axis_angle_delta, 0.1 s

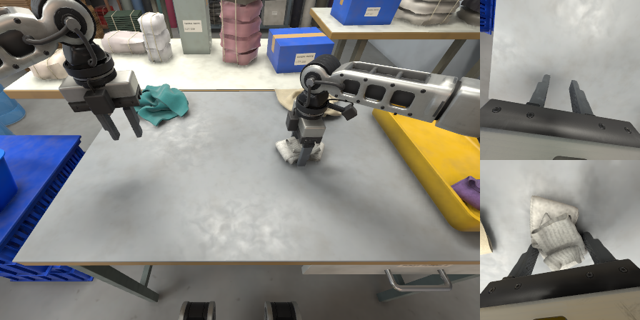R 510 -158 754, 0 0 -100, -100 -3 0, 81. L 456 244 862, 0 0 -100, 19 -98 0, 36. Base. Head 0 49. Camera 118 0 1156, 66 0 -75, 0 -100 0

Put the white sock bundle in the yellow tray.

right position: 0.0 0.0 0.0; gripper: 6.9
left position: 0.0 0.0 0.0
base: 0.0 0.0 0.0
head: -0.1 0.2
